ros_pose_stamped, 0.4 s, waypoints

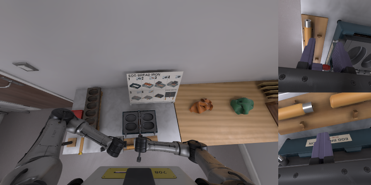R 126 -11 101, 0 0 -100, -6 100 0, 0. L 121 129 159, 0 0 -100, 100 5 0, 36. Base. Head 0 69. Camera 216 0 916, 36 0 -93, 0 -100 0
right_pose: {position: {x: 0.1259, y: -0.0110, z: 0.1013}, orientation: {x: -0.029, y: 1.000, z: 0.000, w: 0.001}}
right_gripper: {position: 0.0000}
left_pose: {position: {x: 0.1211, y: 0.1293, z: 0.1593}, orientation: {x: -0.689, y: -0.725, z: 0.000, w: 0.000}}
left_gripper: {position: 0.0362}
base: {forward: 0.0000, left: 0.0000, turn_left: 0.000}
head: {pan: -0.001, tilt: 1.199}

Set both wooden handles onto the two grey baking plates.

right_pose: {position: {x: 0.1027, y: -0.0263, z: 0.1033}, orientation: {x: -0.158, y: 0.988, z: 0.000, w: 0.000}}
right_gripper: {position: 0.0350}
left_pose: {position: {x: 0.1066, y: 0.1062, z: 0.1415}, orientation: {x: -0.682, y: -0.731, z: 0.001, w: 0.001}}
base: {forward: 0.0000, left: -0.0001, turn_left: 0.000}
